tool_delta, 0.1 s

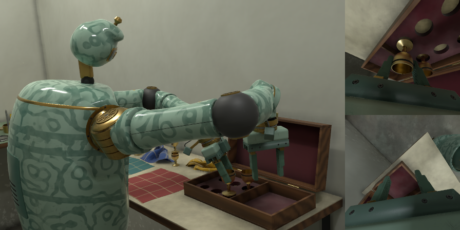R 223 413 1077, 2 100 -1, -99 2 -15, 60. L 142 492 1284, 40 90 -16, 38 -1 93, 45. Base. Camera 586, -2 21 98, 100 8 0

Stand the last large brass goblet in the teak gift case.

R500500500 L501500505500500500496 B500500500
